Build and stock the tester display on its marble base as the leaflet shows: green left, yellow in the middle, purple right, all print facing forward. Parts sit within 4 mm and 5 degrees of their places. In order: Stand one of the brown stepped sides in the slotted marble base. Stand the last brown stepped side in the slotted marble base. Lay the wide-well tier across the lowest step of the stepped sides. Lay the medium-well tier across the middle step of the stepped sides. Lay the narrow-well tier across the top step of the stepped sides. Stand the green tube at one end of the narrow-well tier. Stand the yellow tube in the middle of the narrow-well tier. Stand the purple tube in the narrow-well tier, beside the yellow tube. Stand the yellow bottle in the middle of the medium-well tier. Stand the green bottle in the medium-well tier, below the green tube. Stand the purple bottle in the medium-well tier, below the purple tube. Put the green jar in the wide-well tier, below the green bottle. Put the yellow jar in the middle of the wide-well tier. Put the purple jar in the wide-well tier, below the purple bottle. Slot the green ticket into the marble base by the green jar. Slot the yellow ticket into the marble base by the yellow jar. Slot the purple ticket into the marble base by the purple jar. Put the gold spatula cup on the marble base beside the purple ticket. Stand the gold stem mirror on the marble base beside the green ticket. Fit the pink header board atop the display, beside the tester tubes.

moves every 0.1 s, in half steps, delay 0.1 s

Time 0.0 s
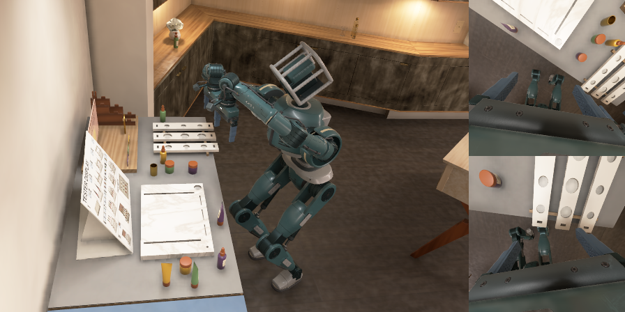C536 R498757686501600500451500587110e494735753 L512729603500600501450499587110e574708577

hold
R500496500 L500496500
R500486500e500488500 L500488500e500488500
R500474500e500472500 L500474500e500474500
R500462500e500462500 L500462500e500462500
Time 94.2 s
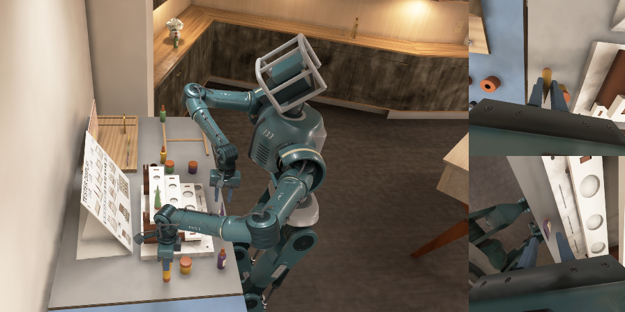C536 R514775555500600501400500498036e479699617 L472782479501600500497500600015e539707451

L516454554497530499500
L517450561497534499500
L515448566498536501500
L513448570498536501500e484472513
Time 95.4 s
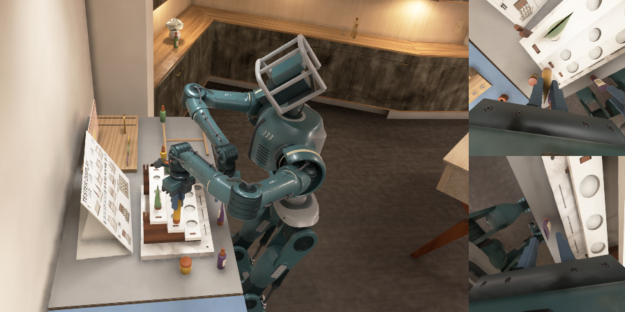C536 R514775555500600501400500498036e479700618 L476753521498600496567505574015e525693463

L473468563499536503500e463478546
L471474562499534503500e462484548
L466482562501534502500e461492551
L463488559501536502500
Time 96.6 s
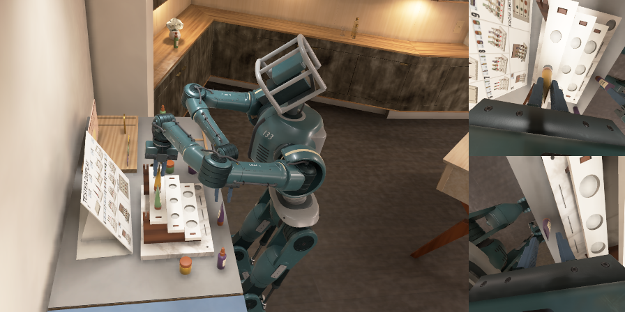C536 R514775555500600501400500498036e479700618 L456748553492600499598508516015e504691492

hold
hold
L502508499e502496499
L502516499
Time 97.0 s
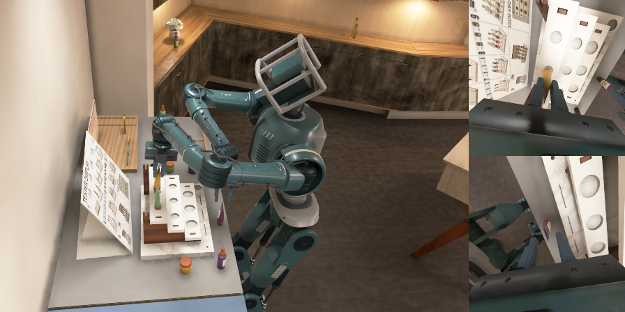C536 R514775555500600501400500498036e479700618 L455749553491600499598509515015e504692492

L504514500
L505508502
L503504501500498496500
L500504500500500491500
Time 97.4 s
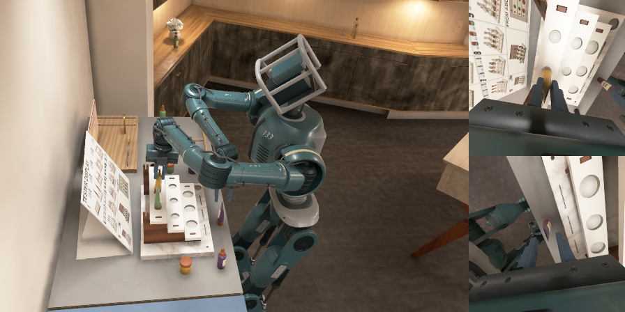C536 R514775555500600501400500498036e479700618 L456751553491600498598509516015e504692492

L495504498503500487500
L490502498503500487500
L493500499502500490500
hold
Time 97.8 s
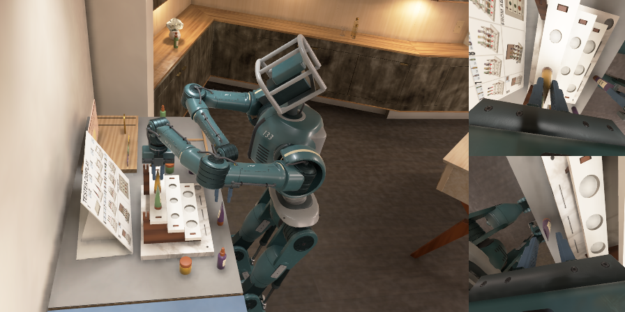C536 R514775555500600501400500498036e479700618 L455752553499600500599501516015e503694494

L500500500
hold
hold
L500504500
L503508501499500503500
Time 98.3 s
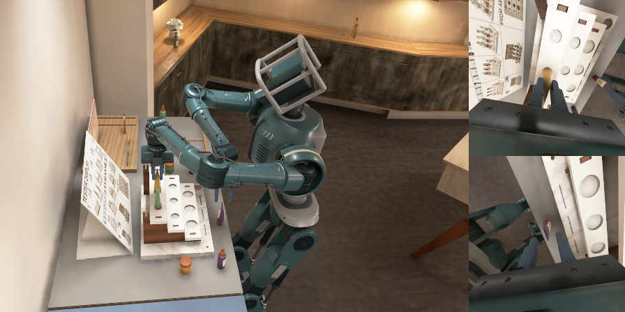C536 R514775555500600501400500498036e479700618 L455752553500600500599500516015e502694495

hold
L500502500500500500515
L500500500500500500513
hold
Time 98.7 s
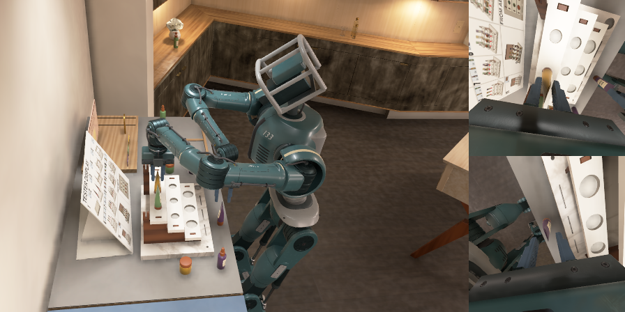C536 R514775555500600501400500498036e479700618 L455753553499600500599501516026e502695494

hold
hold
hold
R500518500500498500500
R500536500
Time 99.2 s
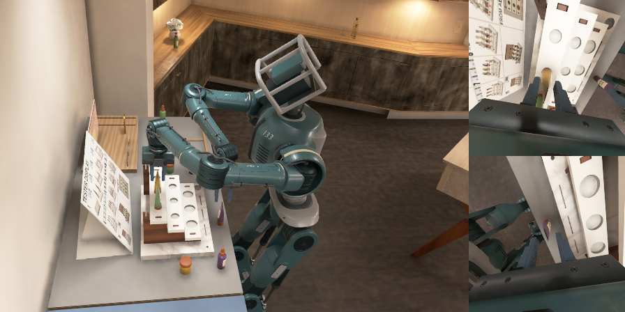C536 R514775555500600501400500498036e479700618 L455753553499600499599501516028e502695494

R501548497500498500500
R501550497500496500500
R502544499
R500532500
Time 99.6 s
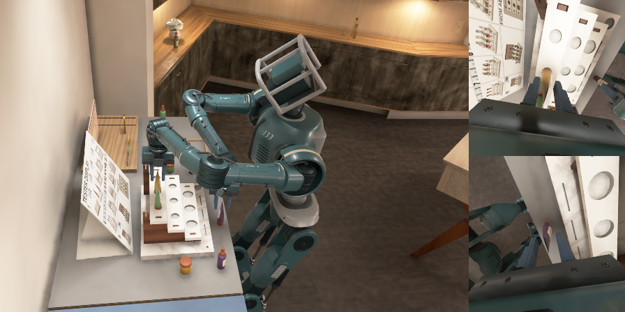C536 R515785555500600501400500496036e479705616 L455753553499600499599501516028e502695494

R498516501
hold
hold
R502500499500500500464
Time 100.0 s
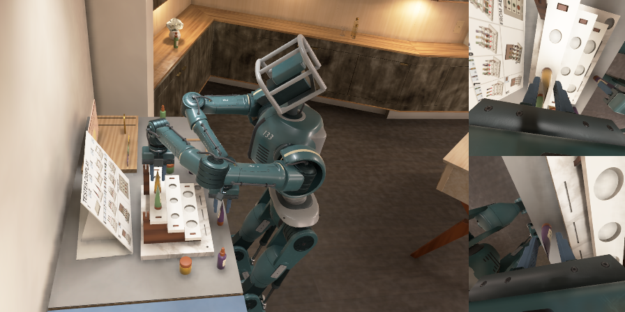C536 R514789555500600501400500495036e479708615 L455753553499600499599501516028e502695494

hold
hold
hold
hold
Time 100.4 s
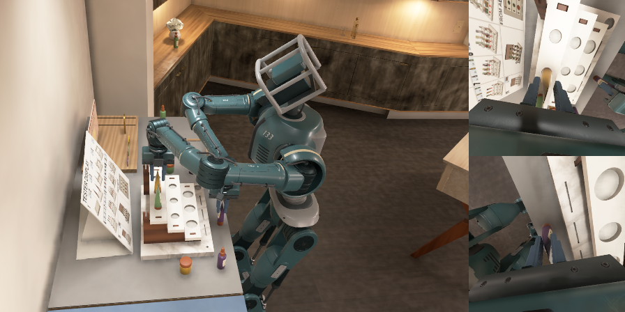C536 R515789555500600501400500495016e479708615 L455753553499600499599501516028e502695494

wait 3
R500488500
R500478500
R500474500
R500476500
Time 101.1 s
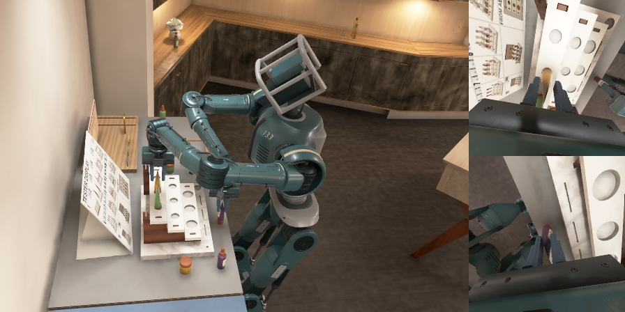C536 R515786555500600501400500495016e479707615 L455753553499600499599501516028e502695494

hold
R500496500
hold
hold
L500464500
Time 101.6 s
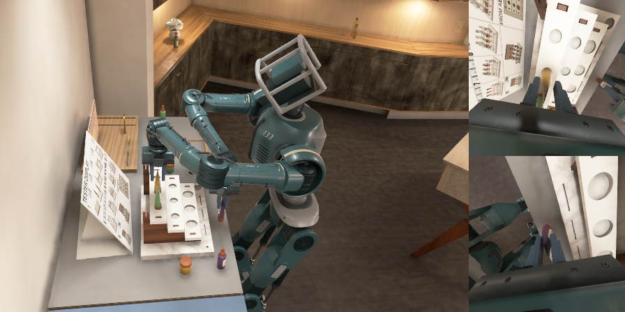C536 R515783555500600501400500495016e479705616 L455753553499600499599501516028e502695494

L504428498500498500500
L520424490500494500500e518458487
L541450475500488500522
L561490456500478500500
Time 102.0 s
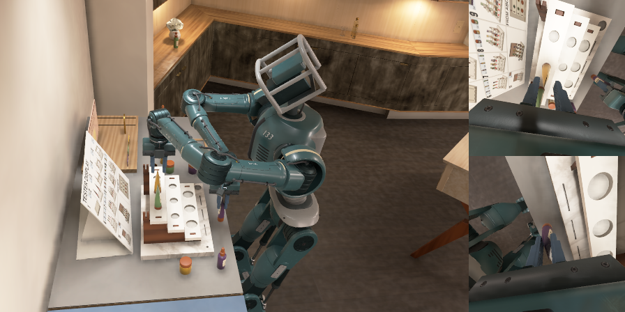C536 R515783555500600501400500495016e479705616 L457742552499600499598501518028e504689493

L572524443502470499500
L572546434501468497500
R498498501500502500500 L565556429501472497500e550518421
R488492504500516500500 L556560425499472498500
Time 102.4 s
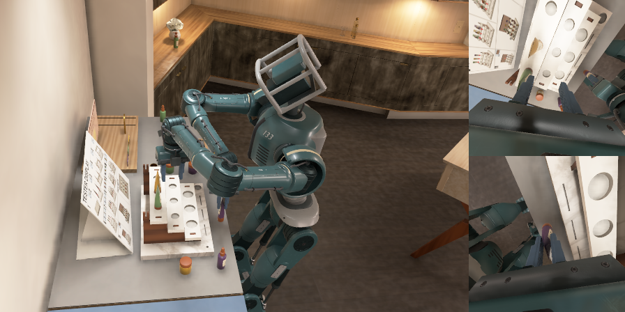C536 R515783555500600501400500495016e479705616 L471744541499600500593501536050e512689478

R479484506500530500500 L550558421500472500500
R474480506500538500500e498482519 L543560418500472500500
R472478507500538500500 L538558416501472497500
R473478509501538497500 L538558416501472497500
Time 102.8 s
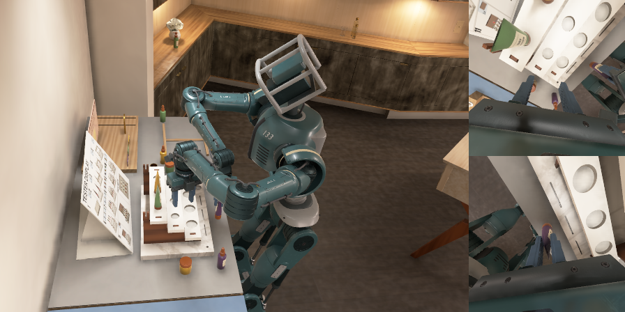C536 R511780556500600501401500514016e479703619 L481757524499600500584501555050e525695463

R473480509501538497500 L536560417500472500500e568530452
R475480508500538500500 L535562418500474500500e569528459
R474478506500538500500 L535564418500474500500e568530466
R472478507499538498500 L535568419499474498500
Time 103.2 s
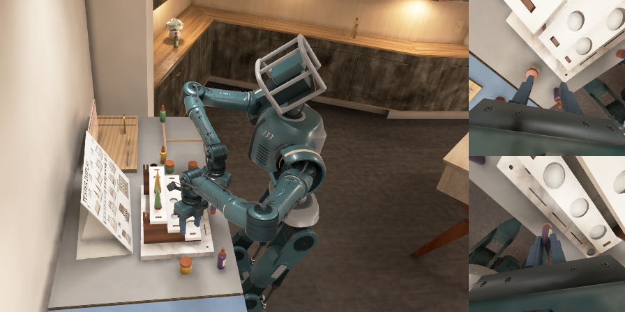C536 R505775558501600501410500544016e478700625 L490771504500600500569500572050e544704450

R471478508499538498500 L536566426500476500500
R469476509500538500500 L531556437500480500500
R469476509500538500500 L526544453500484500500
R469478509500538500500 L514524475500490500500
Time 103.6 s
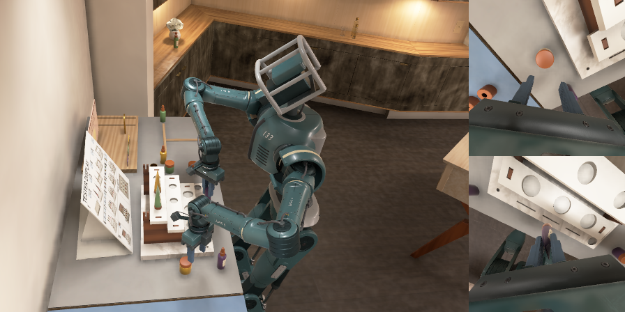C536 R499771559501600500424501565016e478698629 L496783491500600501557499582050e554709446

R469478509500538500500e502482521 L504508491
R471478508498538501500e503482519
R471478508497538499500e504482521
R471478508499538498500e504486516
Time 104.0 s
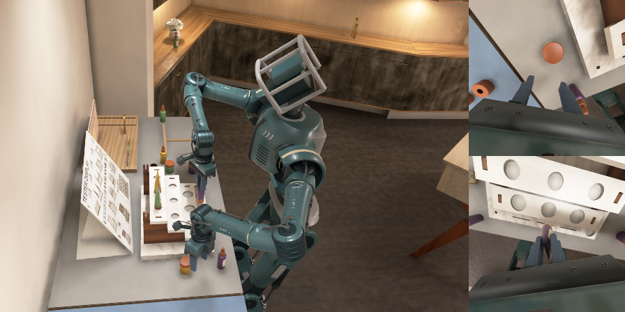C536 R493766561501600499446501584016e478695634 L498786487500600501554499584050e557709445

R473480509500538500500
R475480508500538500500
R472482507498538501500
R472482507498538501500
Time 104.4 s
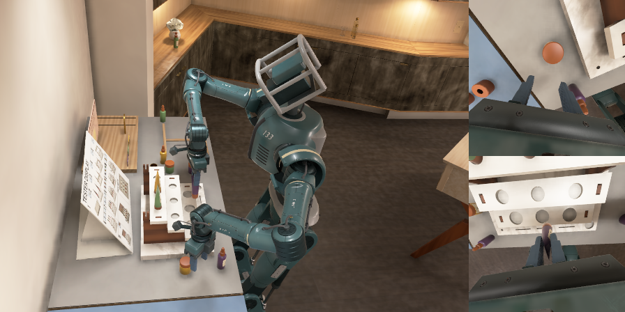C536 R487762563501600498472502596016e479692637 L498787487500600501554499584050e557709445

R475482508500538500500
R472482507500538500500
R472482507498538501500
R472482507498538501500
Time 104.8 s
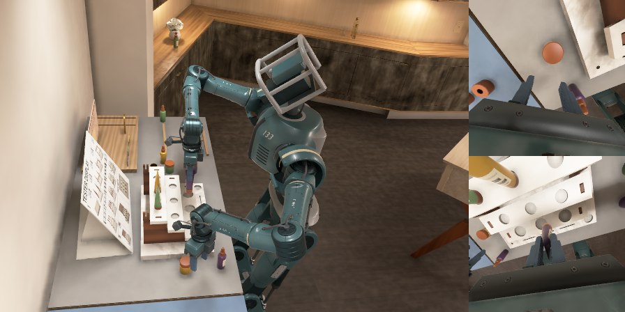C536 R481758565499600497500503600016e480690640 L498786487500600501554499584050e557709445

R473482509498538501500e505484511
R472482507500538500500e506482508
R472484507500538500500
R471484508498538501500
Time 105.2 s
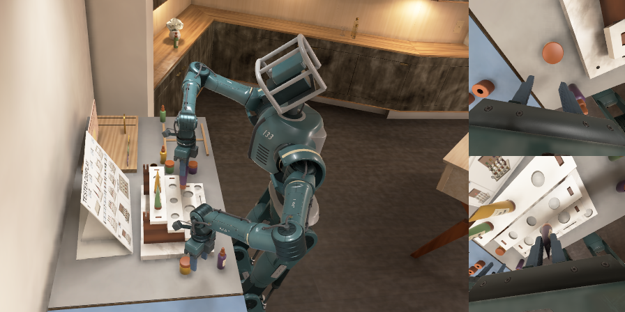C536 R475754567498600496529504596016e481688642 L498786487500600501554499584050e557709445

R471482510498538501500
R471484510498538501500
R471484508500538500500
R471486508500538500500
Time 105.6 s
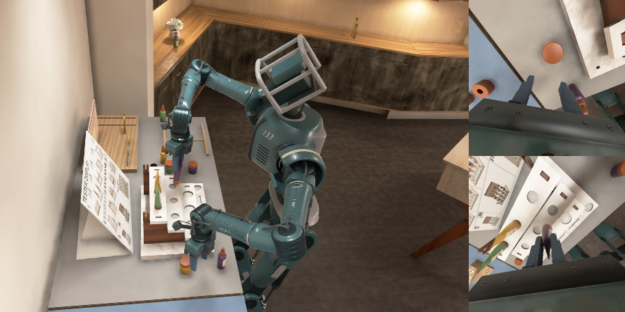C536 R469750568496600496555505584016e482686644 L498786487500600501554499584050e557709445

R471486508498538501500
R471488510499538503500e505486502
R473490509501538502500e506484499
R474490506498538501500
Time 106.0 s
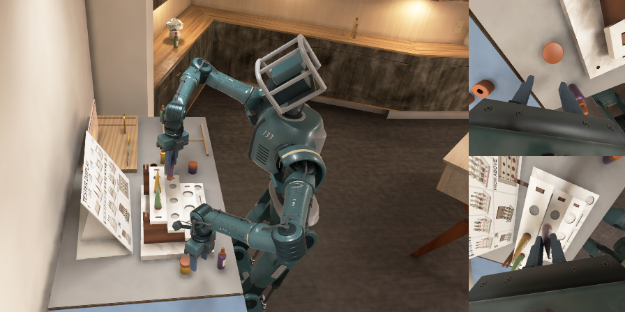C536 R463748570494600497576506565016e482684645 L498786487500600501554499584050e557709445

R474490506498538501500
R473492509501538502500
R473494509501538502500
R473496509499538503500
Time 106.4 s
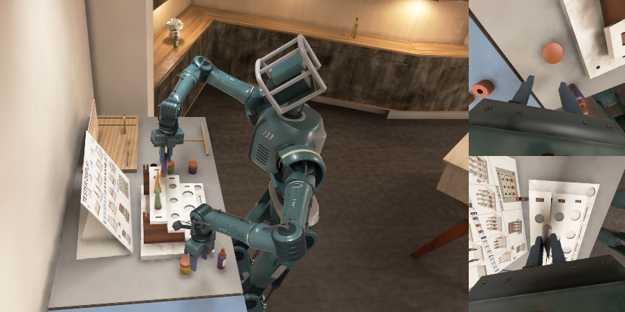C536 R457746572493600499591507541016e483682644 L498786487500600501554499584050e557709445

R475502508498534501500
R479516506500524500500
R487528505500512500500
R494522501
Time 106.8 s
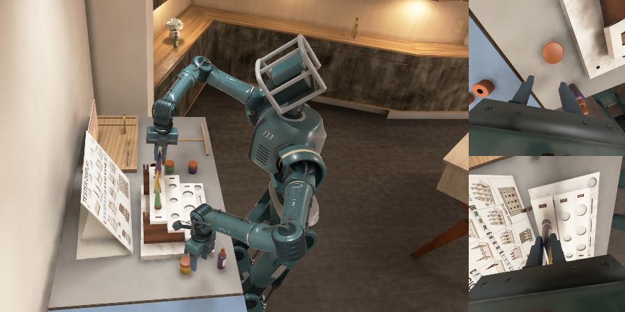C536 R452746574492600500598508517016e483683643 L498786487500600501554499584050e557709445

R498508501
hold
R500500500
R500502500
R500508500
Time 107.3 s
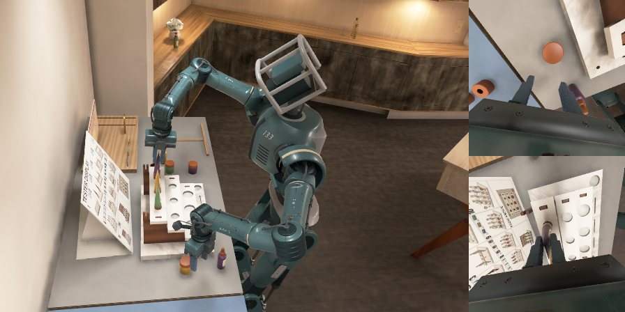C536 R451749574491600500598509516016e482684644 L498786487500600501554499584050e557709445

R501514502
R504514503e499500498
R505508502502500499500e501496497
R504504500500500496500e500498496
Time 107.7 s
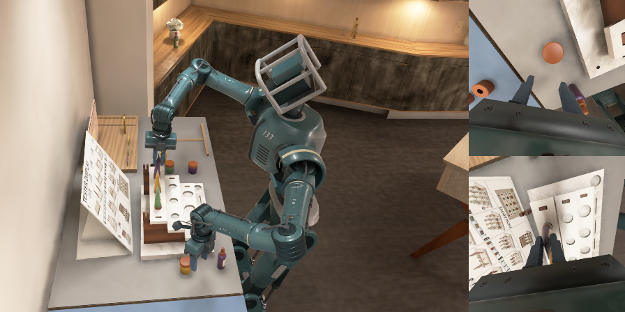C536 R451752575491600500598509516016e482685644 L498786487500600501554499584050e557709445

R499502498500500491500e496506493
R495502498503500487500
R492502497503500487500
R493502499503500492500
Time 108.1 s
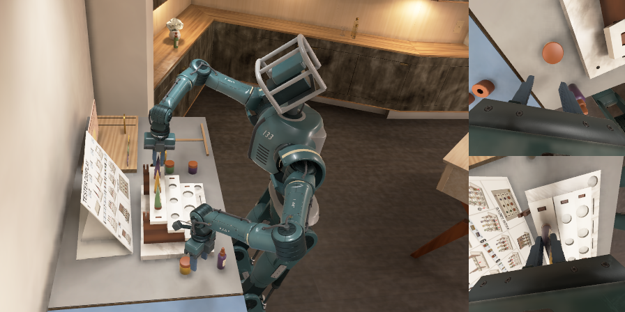C536 R451752574496600501599503516016e482685642 L498786487500600501554499584050e557709445

R496500500501500497500
hold
hold
R500506500
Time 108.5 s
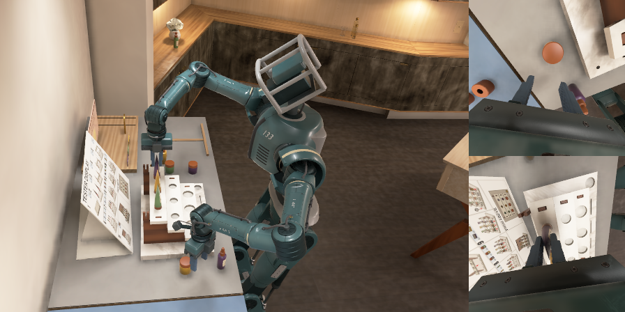C536 R450753574500600502599500516016e481687640 L498786487500600501554499584050e557709445

R500510500
R500508500
R498504501499500498514
R498504501499500498513
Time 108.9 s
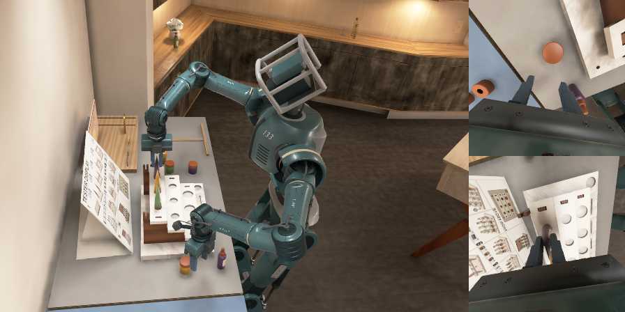C536 R450754574500600502599500516016e481687640 L498786487500600501554499584050e557709445

R500502500500500500500
hold
hold
hold
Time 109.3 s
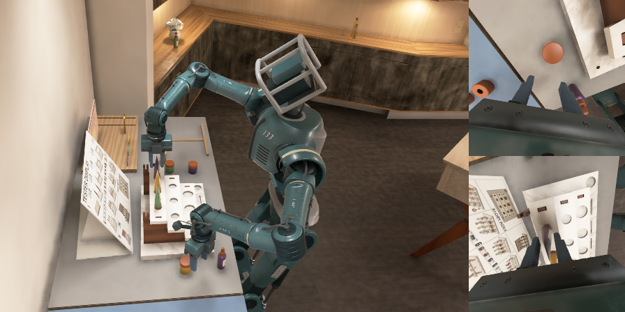C536 R450754574500600502599499516029e481688641 L498786487500600501554499584050e557709445

R500460500
R500424500
R500424504
R501448511500498500522
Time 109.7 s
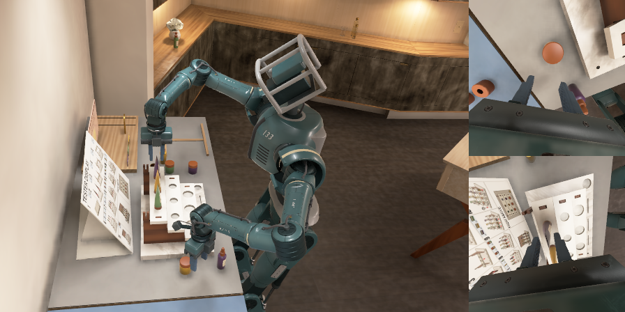C536 R450744574500600502599499516029e482684641 L498786487500600501554499584050e557709445

R499472516502486499500
R497488517502470499500e505492509
R498498519503464501500
R498502519503462501500
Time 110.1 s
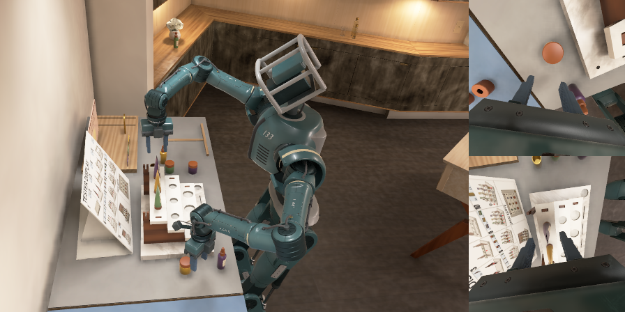C536 R450739578500600502595499530051e483681643 L498787487500600501554499584050e557709445

R498504519503462501500
R498506519501462502500
R498506519501462502500
R498506519503462501500
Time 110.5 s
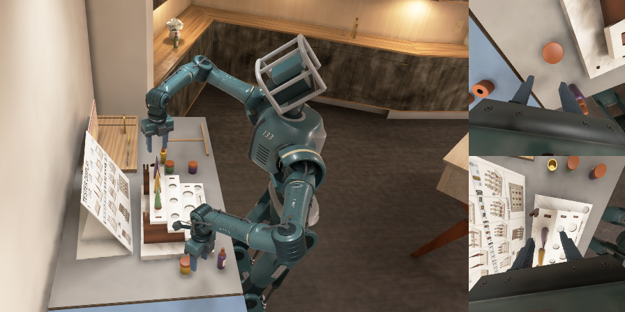C536 R449739582499600504583499555051e483683646 L498786487500600501554499584050e557709445

R498506519503462501500
R498506519501462502500
R498506519501462502500e503504519
R497506520501462502500e505500518
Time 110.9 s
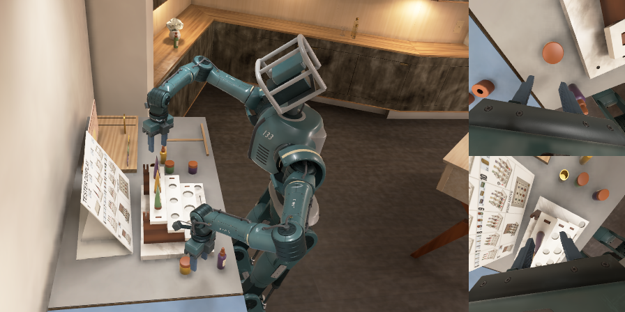C536 R449741586497600504564499577051e483684650 L498786487500600501554499584050e557709445

R498506519501462502500
R498506519501464502500
R498508519501462502500
R497508521501462502500
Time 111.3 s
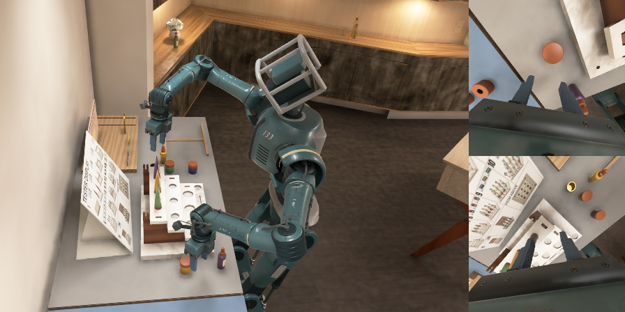C536 R449742590495600504540499592051e484685654 L498786487500600501554499584050e557709445

R498508523501462502500
R497508526501464502500
R498508523501464502500
R497508524501462502500
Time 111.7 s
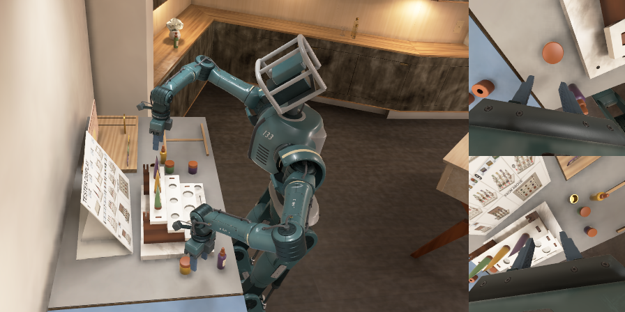C536 R448744595493600502513498599051e485688660 L498786487500600501554499584050e557709445

R498508523501462502500e510502524
R498510523501462502500
R498508523499462503500
R498510523499462503500
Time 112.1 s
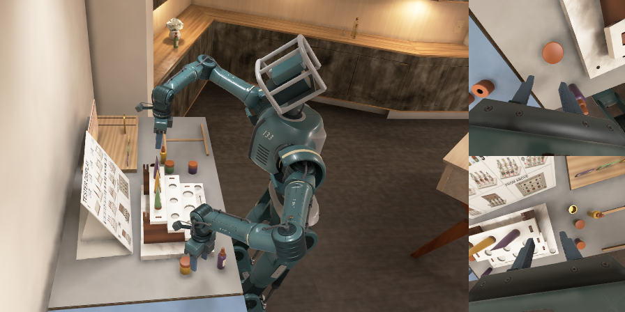C536 R448746600491600500485498599051e487689665 L498787487500600501554499584050e557710445

R497510521499462503500
R499510521501462502500
R499508521501462502500
R497508521498464501500
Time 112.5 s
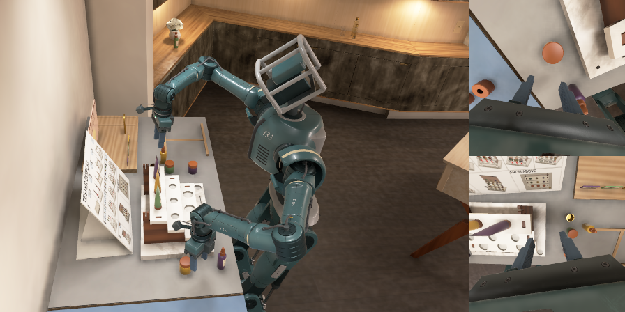C536 R448748604490600498457498590051e489692671 L498786487500600501554499584050e557709445

R498510519498464501500
R498510519499462503500e509508518
R498508519499462503500e513504521
R499508521498462501500
